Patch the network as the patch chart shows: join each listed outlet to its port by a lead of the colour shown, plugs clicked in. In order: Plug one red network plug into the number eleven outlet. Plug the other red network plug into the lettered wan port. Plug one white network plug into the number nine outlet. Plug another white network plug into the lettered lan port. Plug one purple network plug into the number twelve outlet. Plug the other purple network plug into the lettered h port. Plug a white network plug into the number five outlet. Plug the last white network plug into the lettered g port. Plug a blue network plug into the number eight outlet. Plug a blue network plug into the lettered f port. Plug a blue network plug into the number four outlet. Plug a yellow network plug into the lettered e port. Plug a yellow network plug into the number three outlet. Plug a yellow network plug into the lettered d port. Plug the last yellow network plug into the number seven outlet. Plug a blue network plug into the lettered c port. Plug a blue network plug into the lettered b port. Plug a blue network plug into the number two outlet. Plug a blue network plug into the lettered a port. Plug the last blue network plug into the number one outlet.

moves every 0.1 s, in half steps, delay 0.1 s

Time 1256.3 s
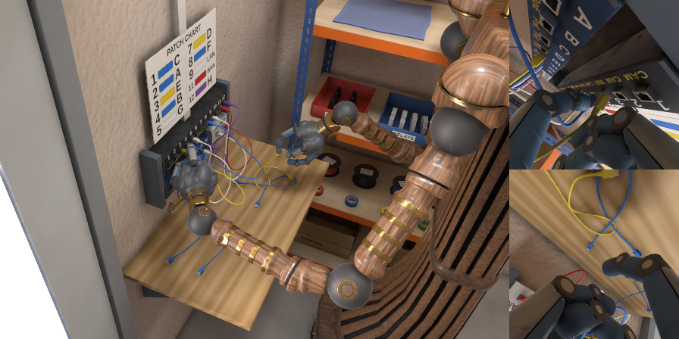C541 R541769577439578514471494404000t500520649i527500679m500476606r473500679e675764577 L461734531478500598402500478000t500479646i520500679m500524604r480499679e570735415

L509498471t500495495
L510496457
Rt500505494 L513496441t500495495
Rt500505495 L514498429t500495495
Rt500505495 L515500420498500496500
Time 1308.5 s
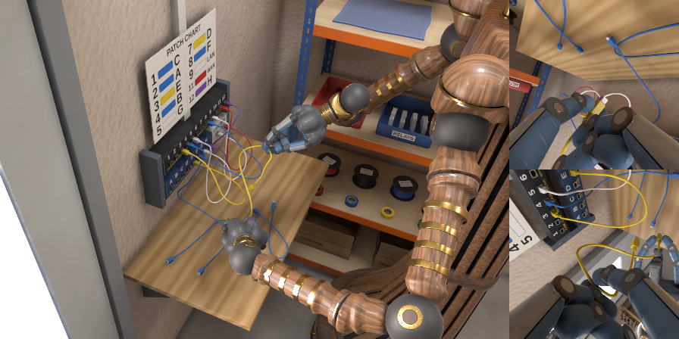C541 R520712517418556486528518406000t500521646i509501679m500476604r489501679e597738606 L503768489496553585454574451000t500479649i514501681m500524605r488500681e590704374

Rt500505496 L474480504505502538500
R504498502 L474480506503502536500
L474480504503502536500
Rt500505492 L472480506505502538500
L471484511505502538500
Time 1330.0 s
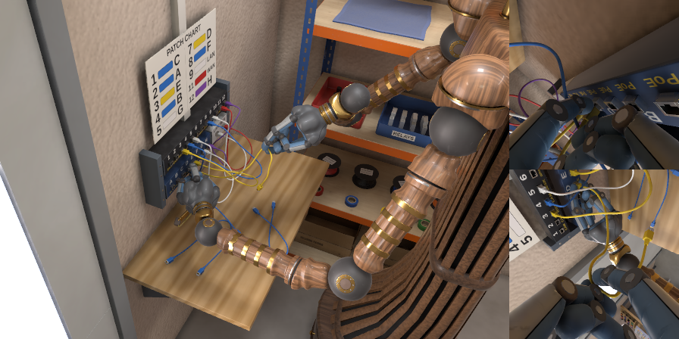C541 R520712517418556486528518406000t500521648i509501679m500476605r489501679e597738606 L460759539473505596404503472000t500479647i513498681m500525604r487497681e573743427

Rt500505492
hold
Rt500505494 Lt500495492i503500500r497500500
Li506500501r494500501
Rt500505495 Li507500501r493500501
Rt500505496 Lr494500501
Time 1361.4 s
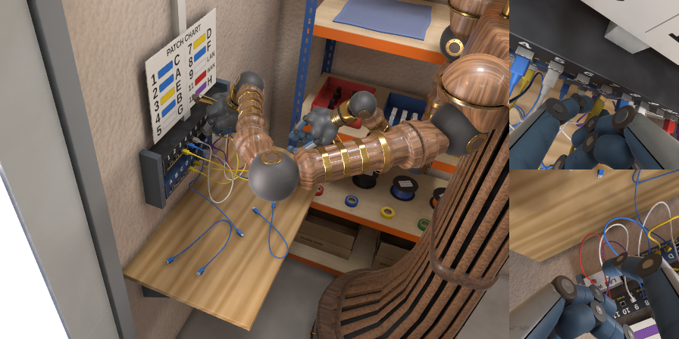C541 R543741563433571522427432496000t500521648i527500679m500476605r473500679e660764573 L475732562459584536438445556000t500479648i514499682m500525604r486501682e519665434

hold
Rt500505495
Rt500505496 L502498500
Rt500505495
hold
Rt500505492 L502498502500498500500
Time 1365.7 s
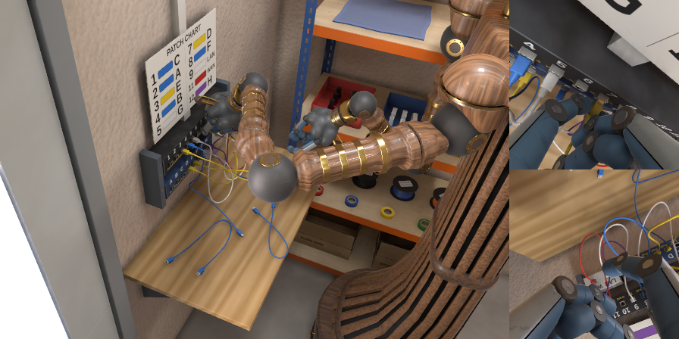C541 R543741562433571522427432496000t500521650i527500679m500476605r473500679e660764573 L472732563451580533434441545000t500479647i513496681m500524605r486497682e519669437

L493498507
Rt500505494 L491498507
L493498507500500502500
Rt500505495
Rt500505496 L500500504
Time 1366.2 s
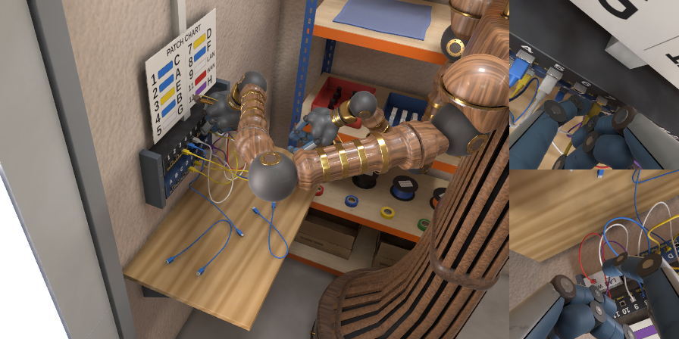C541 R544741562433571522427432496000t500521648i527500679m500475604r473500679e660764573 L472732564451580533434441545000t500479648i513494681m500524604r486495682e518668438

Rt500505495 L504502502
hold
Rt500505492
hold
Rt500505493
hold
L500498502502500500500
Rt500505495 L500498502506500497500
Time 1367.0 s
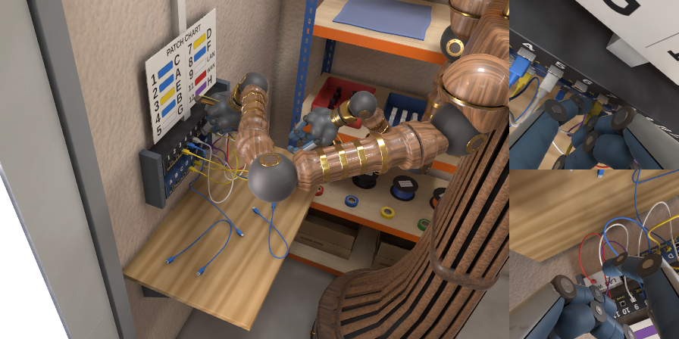C541 R543741562433571522427432496000t500521648i527500679m500476605r473500679e660764573 L472732563450580533434440545000t500479647i513496681m500524605r486497682e519669437

Rt500505496 L500498500510500497500
Rt500505495 L500498500512500497500
L502498500514500495500
Rt500505492 L502498500514500495500
L500496500510500497500
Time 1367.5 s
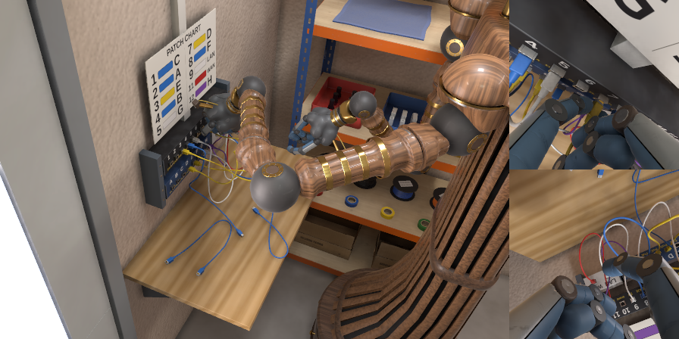C541 R543741562433571522427432496000t500521649i527500679m500476605r473500679e660764573 L472732563453579540431439540000t500479648i513498681m500525604r486498682e521673432

Rt500505493 L502496502508502497500
hold
L502496502502500500500
Rt500505495
Rt500505496
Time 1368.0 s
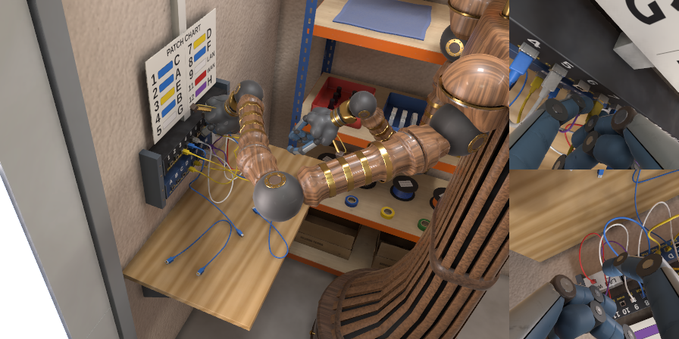C541 R543741563433571522427432496000t500521648i527500679m500475604r473500679e660764573 L472732563455578544430439536000t500479647i513498681m500524605r485498683e522675429

Rt500505495 Li504500500r493503501
Li506500501r492505501
Rt500506492 Lt500495495i508500501r492506501
Lt500495495r492503500
L502500502i501501499r493498500
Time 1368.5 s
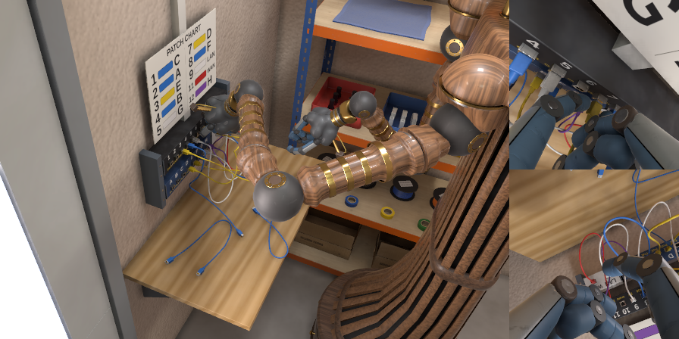C541 R543741563433571522427432496000t500521649i527500679m500476605r473500679e660764573 L472731563455577545430438536000t500479648i519498682m500524605r479503683e522675429

Lt500494491i497501499r492495500
Rt500505494 Lt500495492r495492499
Rt500505494 Lt500495492r500490498
Rt500505495 Lt500495493r506490496
Lr511495496
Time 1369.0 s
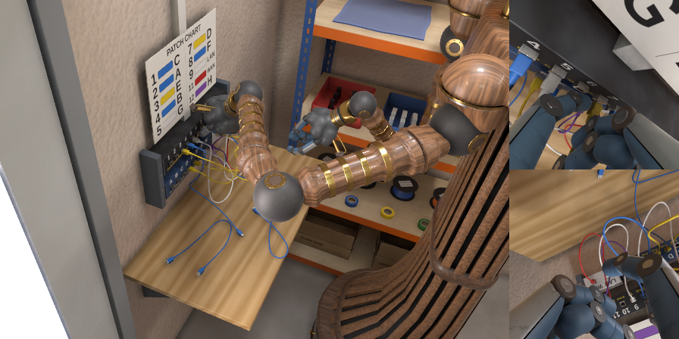C541 R543741562433571522427432496000t500521649i527500679m500475604r473500679e660764573 L472732563455577545430438536000t500479646i517499681m500524605r477497680e522675429

Lt500495494i501500499r508504498
Rt500505492 Lt500495495i502501499r502507501
Li502501499r498511502
Lt500495495r497512502
Rt500505494 Lt500495496r498506501
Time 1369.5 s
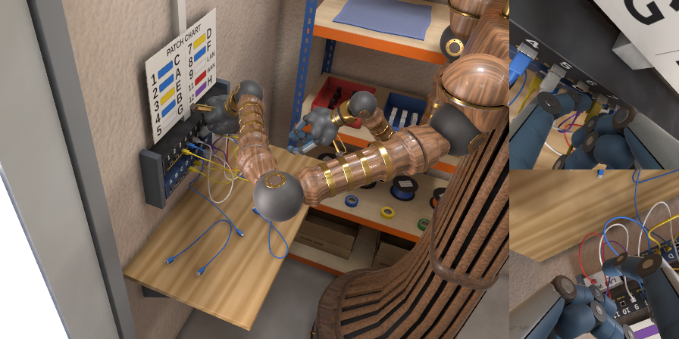C541 R543741563433571522427432496000t500521648i527500679m500476605r473500679e660764573 L472732563455577545430438536000t500479648i518499680m500525604r483501679e522675429

L504498502t500495495r500499500
Rt500505495 L508496499500498498500t500494492r501495500
Rt500505496 L512496497500492496500t500495492i501500499
Rt500505495 L512498497502486496500t500495492r500497500
L514500497501484494500
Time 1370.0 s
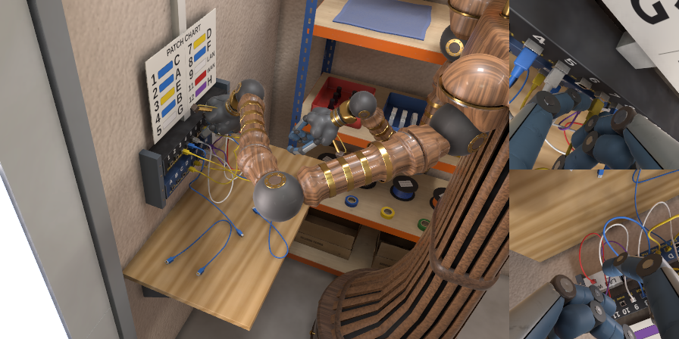C541 R543741563433571522427432496000t500520650i527500679m500476605r473500679e660764573 L473731562455578543427440533000t500479647i519500679m500524605r483501679e522676429

Rt500505492 L512500497501484492500
L510500499503484494500t500495494
Rt500505493 L506500501502486496500t500495495e497502510
L504500502500492496500t500495495
L504498502t500495496
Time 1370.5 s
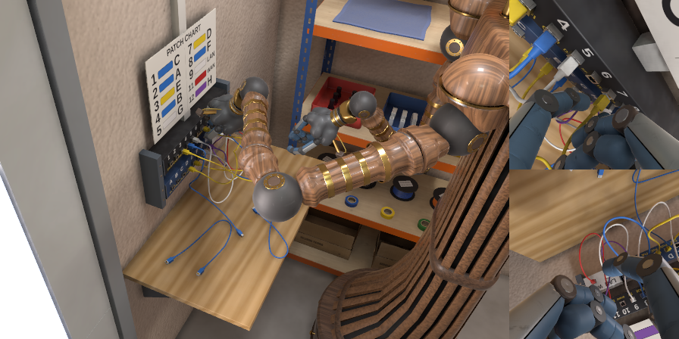C541 R543741562433571522427432496000t500521648i527500679m500476605r473500679e660764573 L475732561454580538420444521000t500479648i520500679m500525604r482500679e522678431

Rt500505495 Lt500495495
Rt500505496 Lt500494492
Rt500505495 Lt500495492
Lt500495491i492500499r509500497
Rt500506492 Lt500495493r509500498
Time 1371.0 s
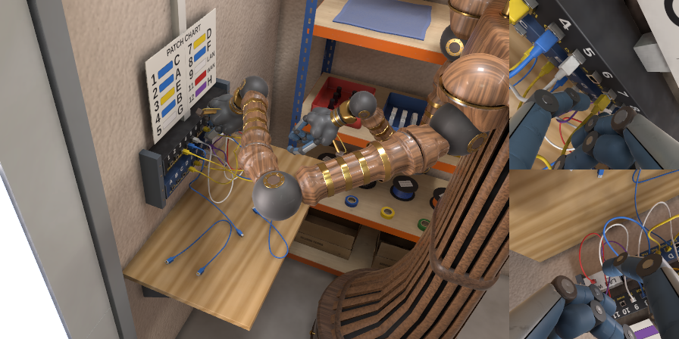C541 R543741563433571522427432496000t500520650i527500679m500476605r473500679e661764573 L475732561454580538420444521000t500479647i520500679m500524605r482500679e522677432

Lr509500498
Lt500495495i490500497r509501497
Lt500495495i491501498r511501496
Rt500505494 Lt500495495r512502494
Rt500505494 Lt500495495i489501495r514502492
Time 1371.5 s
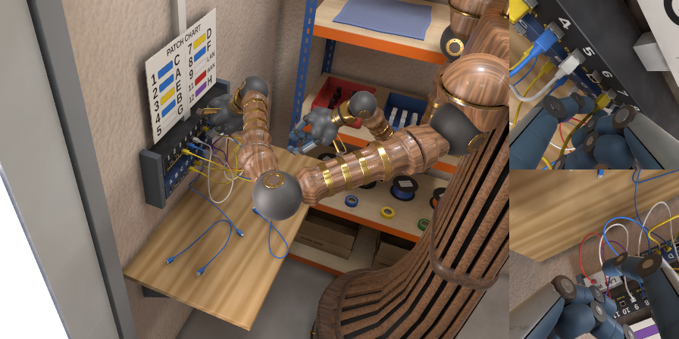C541 R543741563433571522427432496000t500521649i527500679m500476604r473500679e661764573 L475732561454580538420444521000t500479648i513500680m500525604r490499679e522677432

Rt500505495 Li486501493r516503490
Lt500495492
hold
Rt500505492
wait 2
Rt500505494 L500500504
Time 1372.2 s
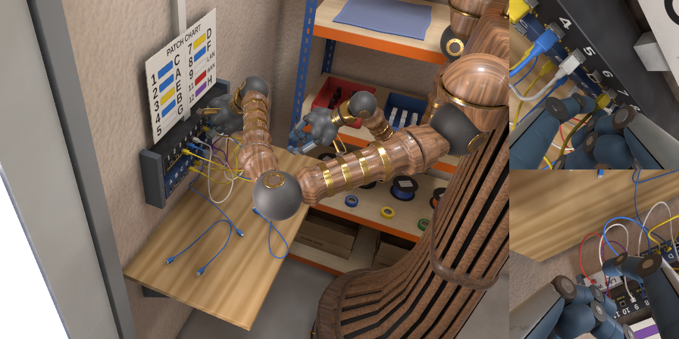C541 R543741563433571522427432496000t500521648i527500679m500476605r473500679e661764573 L475732561454580538420444521000t500479646i512500680m500525604r490500679e522677432

L501500506
Rt500505495 L499500508
Rt500505496 L497502510
Rt500505495 L495502510
L491500509
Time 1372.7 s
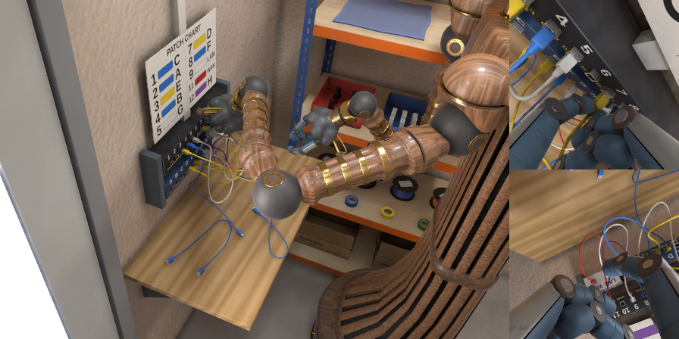C541 R544741562433571522427432496000t500520650i527500679m500476605r473500679e661764573 L475732562454581538420444521000t500479646i512498680m500525605r491499679e522677433

Rt500505492 L487498507
L484498505
Rt500505493 L484500505
L485500507r505505497
L483500508t500495494r507509495
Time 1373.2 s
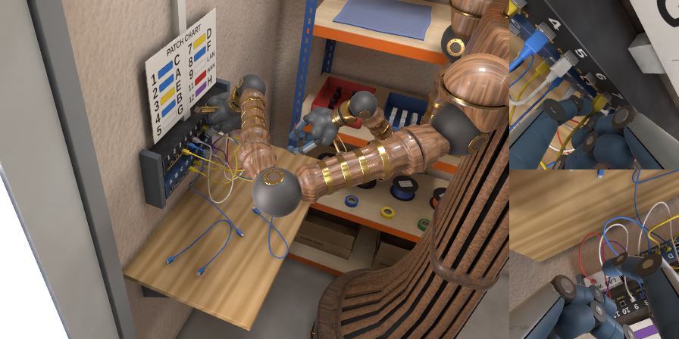C541 R544741562433571522427432496000t500521648i527500679m500476605r473500679e660764573 L474732563455581538419445521000t500479646i512495680m500525604r491495678e521677434

Rt500505495 L480500506t500495495r509512494
Rt500505496 L479500508r513512491
Rt500505495 L477502508t500495495r516512490
L477502508t500495496r515512491
Rt500506492 L477502508
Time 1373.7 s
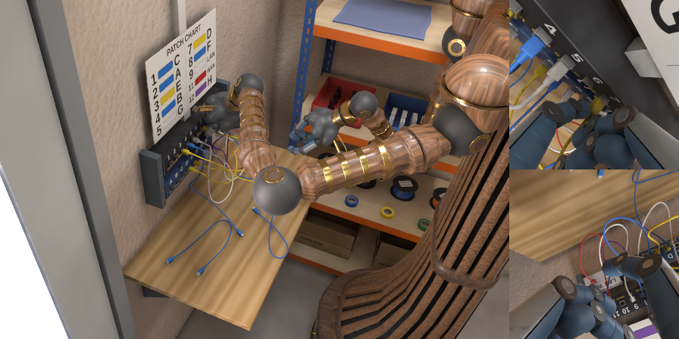C541 R544741562433571522427432496000t500521650i527500679m500476605r473500679e660764573 L473732564455581538419445522000t500479648i511491679m500525605r490492677e521677435

hold
hold
L484504505
Rt500505494 L492504505
Rt500505494 L500506502
Rt500505495 L508506499
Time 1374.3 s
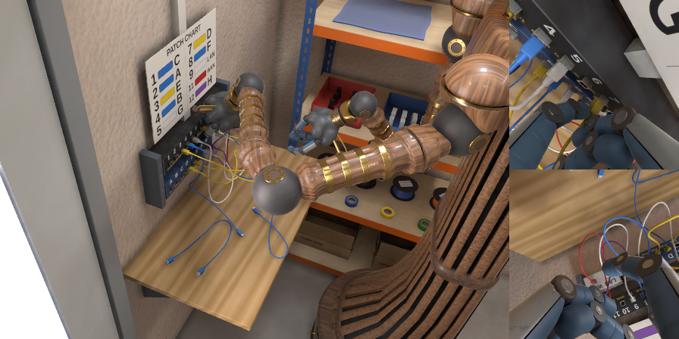C541 R544741562433571522427432496000t500521649i527500679m500476604r473500679e660764573 L473732564455581538419445522000t500479649i511491679m500524605r490491677e521677435

L510504499
L510502499
Rt500505492 Lr507502498
Lr510501496
Lt500495492r510499496
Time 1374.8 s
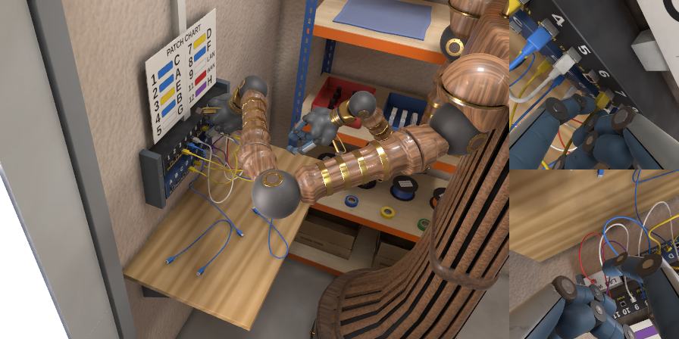C541 R543741563433571522427432496000t500521649i527500679m500476605r473500679e660764573 L475733563454581538420444521000t500479649i512500680m500524605r490501678e521678434

Rt500505494 Lr513499493
Lt500495492i499500500r507500496
Rt500505495 Lt500495493r502500497
Rt500505496 Lr497500499
Rt500505495 L502500500t500495494i498501498r494501500
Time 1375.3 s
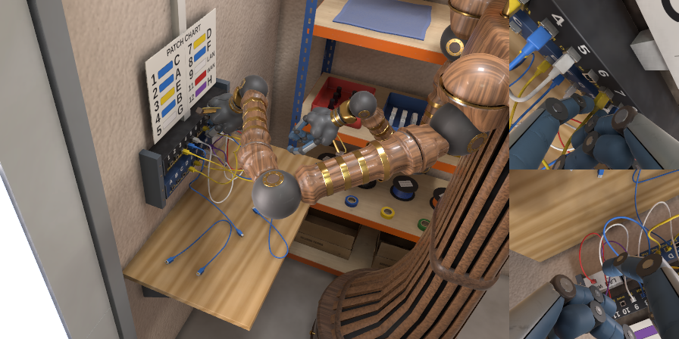C541 R543741563433571522427432496000t500521649i527500679m500475604r473500679e661764573 L475732563454580538420444521000t500479646i513499681m500524604r489500678e522678433

Lt500495495i497502498r494501501
Rt500505492 Lt500495495i497502497r495502501
Lt500495496i497502498r500500501
Rt500505493 Lt500495495r503500500
Lt500494492i498501500r504499500
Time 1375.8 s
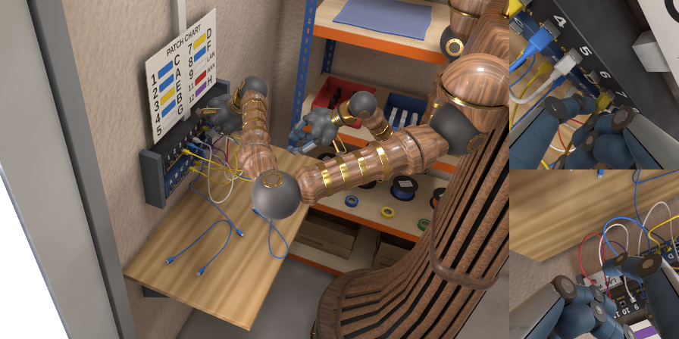C541 R543741562433571522427432496000t500521648i527500679m500476605r473500679e661764573 L475733563454580538420444521000t500479648i511500679m500524605r483501679e522678433

Lt500495492i498501501
Rt500505495 Lt500495492i496500500
Rt500505496 Li497500500
Rt500505495
L502498504i498499498r502500499
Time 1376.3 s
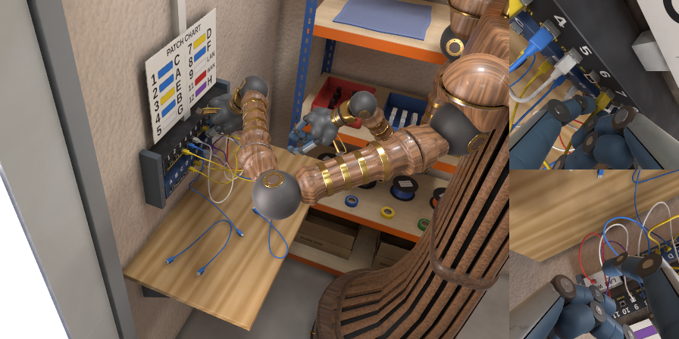C541 R543741562433571522427432496000t500520650i527500679m500475604r473500679e661764573 L475733563454580538420444521000t500479646i511500681m500524604r486500679e522678433

Rt500506492 L504494504t500495495i501499499r503500499
L504488502i504500500r504500498
L508480499t500495496r504501498
L510474499t500495495i501502499r500501500
Rt500505494 L510472499t500494492i500501499r498500501
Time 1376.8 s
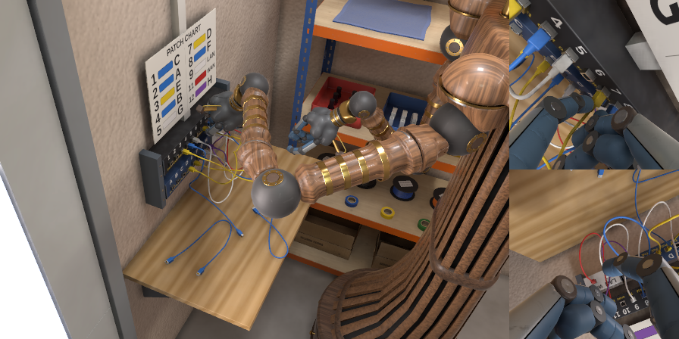C541 R543741563433571522427432496000t500521649i527500679m500476605r473500679e661764573 L475730563454580538420444521000t500479648i514500681m500524605r490500678e521677433

Rt500505494 L508472497t500495492r496499501
Rt500505495 L506478499t500495492i500500499
L506486501t500495493
L504492502
Rt500505492 Lt500495495
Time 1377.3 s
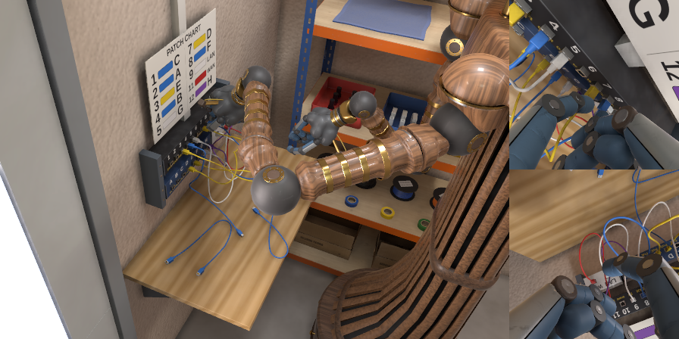C541 R543741563433571522427432496000t500521650i527500679m500476605r473500679e661764573 L477724562454580538420444521000t500479646i514500679m500525604r486500679e521674433

hold
Lt500495495
Rt500505494 L504498500t500495495i501500500
L512494497
Rt500505495 L520488494t500495492
Rt500505496 L529478487e501486490
Rt500505495 L539472483t500495492e502480482
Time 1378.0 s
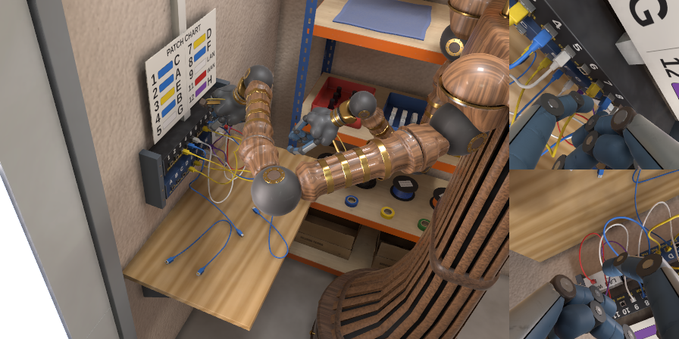C541 R543741563433571522427432496000t500521649i527500679m500475604r473500679e661764573 L478723561454580538420444521000t500479647i515500679m500524605r486500679e521673431

L546468472502498498500
Rt500505492 L547468462501496494500
L544472452503492488500t500495495
Rt500505493 L537478443506488481500
L530484433508486475500t500495495
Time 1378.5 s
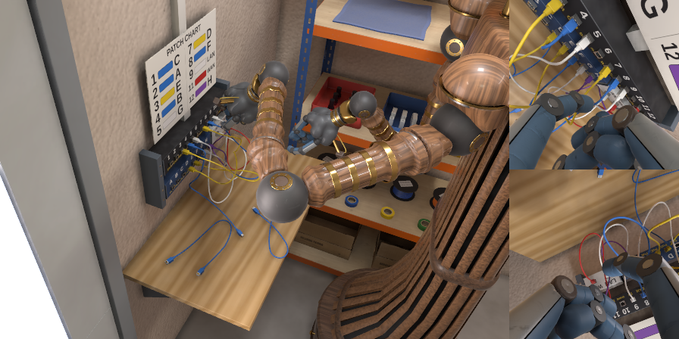C541 R543741562433571522427432496000t500521648i527500679m500476605r473500679e660764573 L490715552456581538417447517000t500479646i515500679m500525604r486500679e524670422

L528490427507482471500t500495496
Rt500505495 L525490423509480469500t500495495
Rt500505496 L523492424509482469500t500494492
Rt500505495 L523494424509482469500t500495492
L522496426509480469500t500495492
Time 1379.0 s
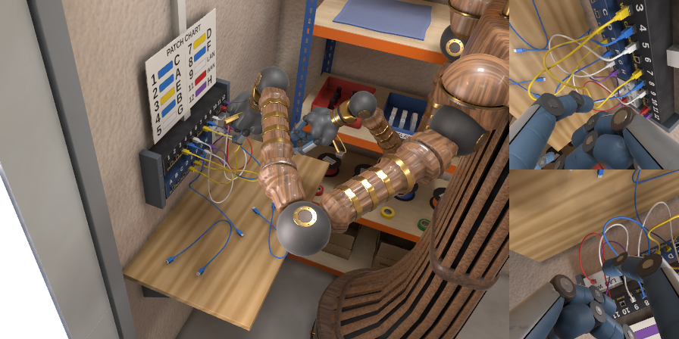C541 R543741562433571522427432496000t500521649i527500679m500475604r473500679e660764573 L497713533470587539406467500000t500479648i515500679m500524605r486500679e535674404

Rt500506492 L518504428509480469500
L514514432509482469500
L508526437509482469500t500495494
L503532442509480469500t500495495
Rt500505494 L503536446509480469500t500495495
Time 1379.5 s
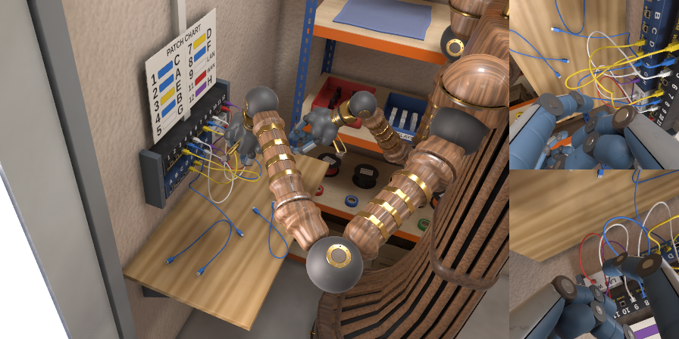C541 R543741562433571522427432496000t500521648i527500679m500476605r473500679e661764573 L502714513487589544402496481000t500479646i515500679m500525604r486500679e550683390

Rt500505494 L503538446509482469500t500495496
Rt500505495 L501540446509482471500t500495495
L501540446509482471500t500494492
L503538446509482471500t500495492
Rt500505492 L503538446507480471500t500495492
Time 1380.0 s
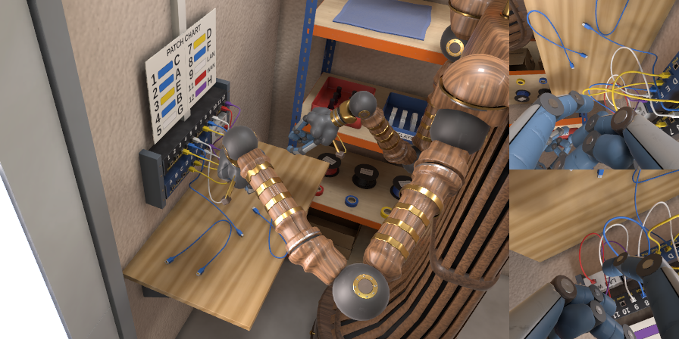C541 R543741563433571522427432496000t500521650i527500679m500476605r473500679e661764573 L502725498504585552410526464000t500479648i515500679m500524605r486500679e564694383

L503540446507480471500
L501540446509482471500
Rt500505494 L501540446509482471500t500495494
L501544446507482471500t500495495
Rt500505495 L501552448507482471500t500495495
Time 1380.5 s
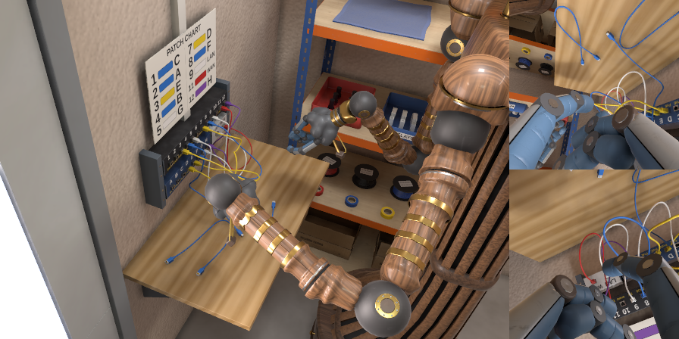C541 R543741562433571522427432496000t500521648i527500679m500476604r473500679e661764573 L502738481518575564432556453000t500479646i515500679m500525604r486500679e576703380

Rt500505496 L498560450507482471500t500495496e525536510
Rt500505495 L498570454508482473500t500495495
L494580456508482473500t500494492
Rt500505492 L492588457508484473500t500495492
L492592459508484475500t500495492
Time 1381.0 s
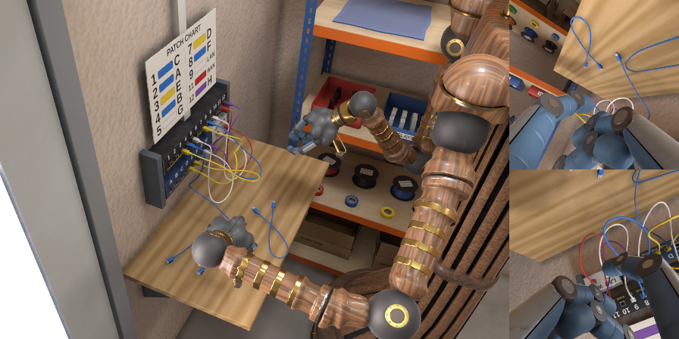C541 R543741563433571522427432496000t500521649i527500679m500476605r473500679e661764573 L501756467525563574459576449000t500479648i515500679m500524605r486500679e583712382

Rt500505493 L493582464506484479500
L497568470504488482500
L498548478503492488500t500495494
Rt500505495 L499530486501494492500t500495495
Rt500505496 L501514494t500495496
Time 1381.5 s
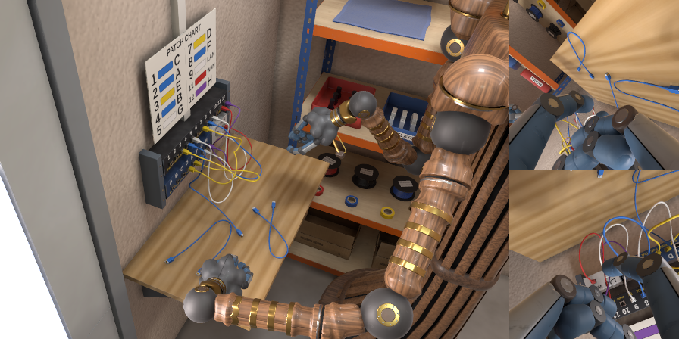C541 R543741562433571522427432496000t500521648i527500679m500475604r473500679e661764573 L499777458527552581482586452000t500479646i515500679m500525604r486500679e582719388

Rt500505495 Lt500495496
L502498502
Rt500506492 Lt500494491
Lt500495492
R502502500502498500500 Lt500495492
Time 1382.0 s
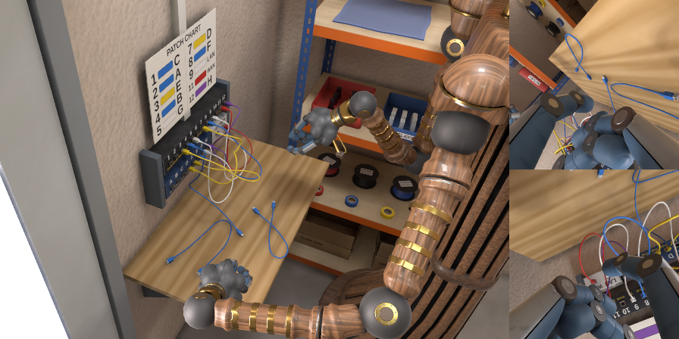C541 R543741563433571522427432496000t500521649i527500679m500476605r473500679e661764573 L499779457526552581484586451000t500479647i515500679m500524605r486500679e582719388

R502504498506494497500
R501508494510490495500t500505494
R501512490513488493500t500505494 Lt500495494
R501516488517484490500t500505495 Lt500495495
R501518486519480490500 Lt500495495
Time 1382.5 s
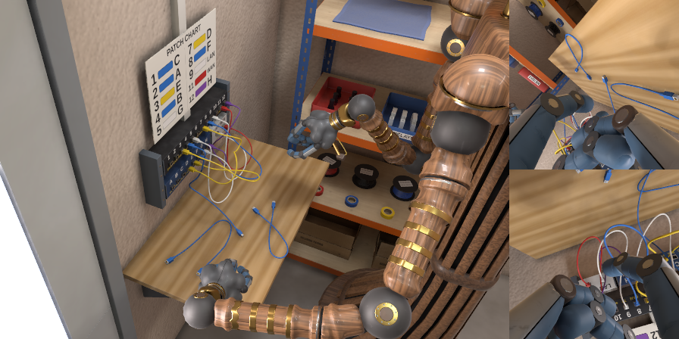C541 R543744560435572523424437483000t500521649i527500679m500475604r473500679e660764573 L499779457526552581484586451000t500479647i515500679m500525604r486500679e582719388

R501520484521476488500 Lt500495496
R501522484523476488500t500505492 Lt500495495
R501522484523476488500 Lt500494492
R501522484523476488500 Lt500495492
R501520484523476486500t500505494 Lt500495492
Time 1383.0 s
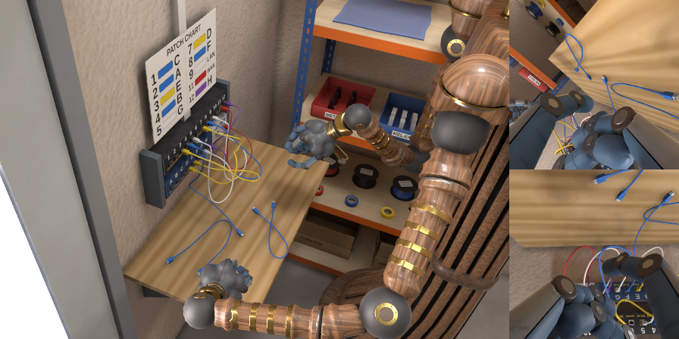C541 R542750556438574525425452454000t500521648i527500679m500476605r473500679e659764574 L499779457526552581484586451000t500479647i515500679m500524605r486500679e582719388

R500520482523476486500
R501520484521474486500t500505495
R501522484521474486500t500505496 Lt500495494
R501520484521474486500t500505495e472498521 Lt500495495
R501520484521474486500e470498523 Lt500495495
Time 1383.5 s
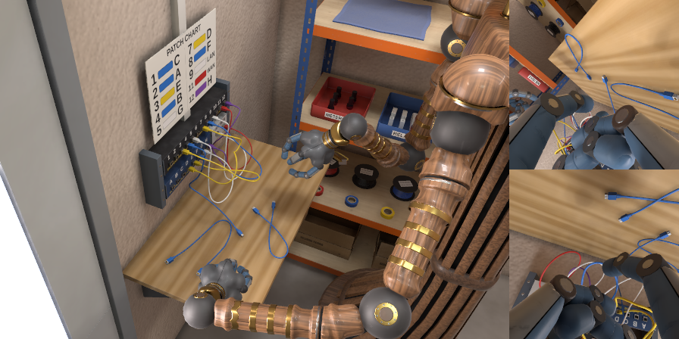C541 R542756551442577527435475428000t500520650i527500679m500476605r473500679e654764577 L499779457526552581484586451000t500479647i515500679m500525604r486500679e582719388

R501522484521476486500t500505492e468496523 Lt500495496
R499522484519474486500e466496523 Lt500495495
R497522486519472484500t500505493e462494525 Lt500494492
R493522489517474482500 Lt500495492
R489522491515474483500 Lt500495492
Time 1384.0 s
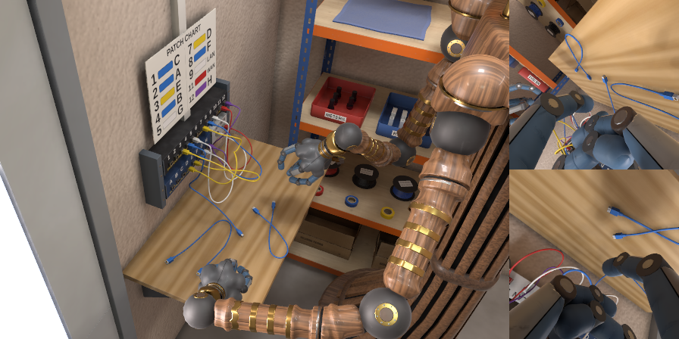C541 R541763546446579528454500411000t500521648i527500679m500476605r473500679e647763582 L499779457526552581484586451000t500479647i515500679m500524605r486500679e582720388

R487522493515472483500t500505495
R485522493515472483500t500505496
R483522493515472483500t500505495 Lt500495494
R483522493512472481500 Lt500495495
R483522493512472481500t500506492 Lt500495495
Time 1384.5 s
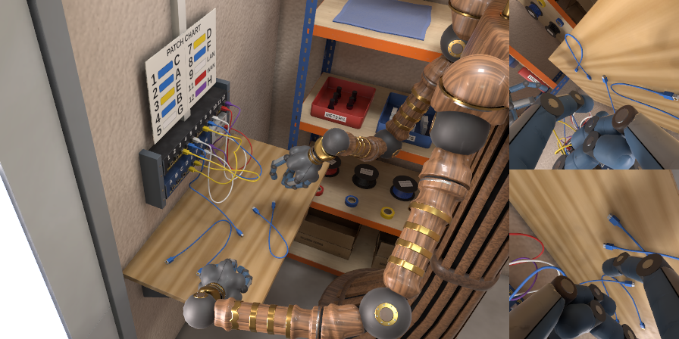C541 R536770544453584527480520404000t500521650i527500679m500476605r473500679e635760590 L499779457526552581484586451000t500479646i515500679m500525604r486500679e582719388

R482522496513472483500 Lt500495496
R482522496513472483500 Lt500495495
R483522493512472481500 Lt500494492
R483522493512472481500t500505494 Lt500495492
R481522494513472483500t500505494 Lt500495492
